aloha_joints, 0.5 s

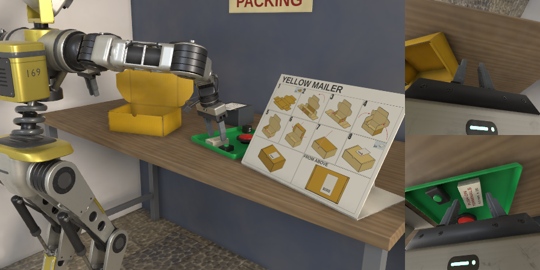R joints 65 88 -84 114 68 -64 55, 380 -430 40, 24 -10 -97, 38 92 0, 60. L joints 91 49 -90 132 80 -85 68, 358 139 139, 20 -6 -98, 27 96 0, 26. Torso joints 386. Base. Camera -771 -1086 438, 81 51 -29, 53 -85 -1
[1.591, 0.855, -1.578, 2.300, 1.392, -1.486, 1.184, 0.24, 1.129, 1.536, -1.463, 1.997, 1.190, -1.116, 0.961, 0.54, 0.386, 0.000, 0.000, 0.000]

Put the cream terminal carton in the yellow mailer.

[1.591, 0.855, -1.578, 2.300, 1.392, -1.486, 1.184, 0.24, 1.092, 1.512, -1.486, 1.969, 1.154, -1.066, 0.980, 0.47, 0.386, 0.000, 0.000, 0.000]
